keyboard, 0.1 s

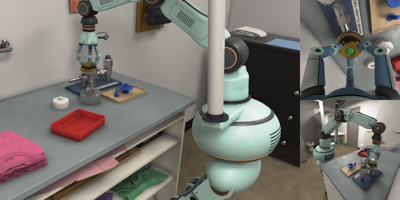R -260 472 1524, 0 100 -1, 3 -1 -100, 44, tips 0 -30 146, 26 14 146, -26 15 146. Base. Camera 607, 3 39 92, 100 -7 0

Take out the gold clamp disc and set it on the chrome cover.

> r8 s1 x15
